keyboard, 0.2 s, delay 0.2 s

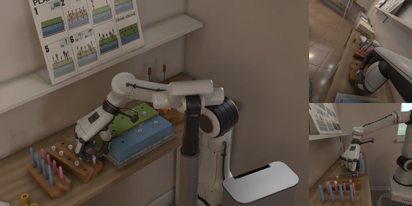R -221 1232 1384, -4 100 -2, -90 -4 -44, 1, tips 24 51 154, 26 81 156, 9 64 89, -15 61 79, -31 59 72. Base. Camera 1292, 0 58 81, 100 0 0

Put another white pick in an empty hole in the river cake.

> d21 r15 w20 x1
